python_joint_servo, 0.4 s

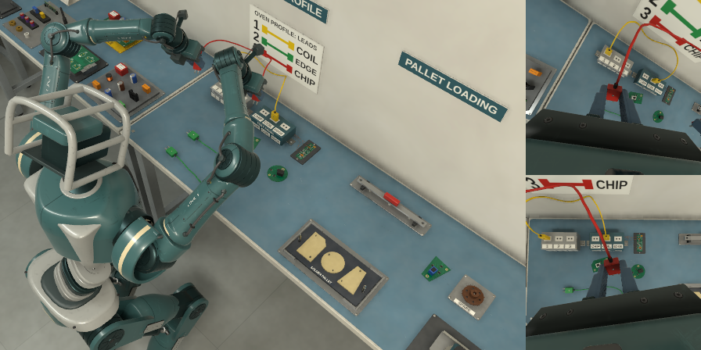R joints 135 17 -112 74 -71 79 39, 564 -82 1106, 48 -2 -88, 20 -97 12, 23. L joints 136 29 -108 86 -75 83 70, 537 139 1108, 48 1 -88, 26 -96 13, 23. Torso joints 257. Base. Camera -236 -825 2168, 45 40 -80, 68 -73 2
right.servo_j([2.356, 0.296, -1.949, 1.299, -1.233, 1.387, 0.683])
right.gripper.move(0.023)
left.servo_j([2.366, 0.510, -1.878, 1.499, -1.312, 1.443, 1.222])
left.gripper.move(0.023)
torso.move(0.257)
base.move(0.000, 0.000, 0.000)

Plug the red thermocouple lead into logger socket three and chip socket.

right.servo_j([2.242, 0.171, -1.985, 1.034, -1.333, 1.249, 0.740])
right.gripper.move(0.000)
left.servo_j([2.226, 0.393, -1.890, 1.199, -1.451, 1.291, 0.886])
left.gripper.move(0.000)
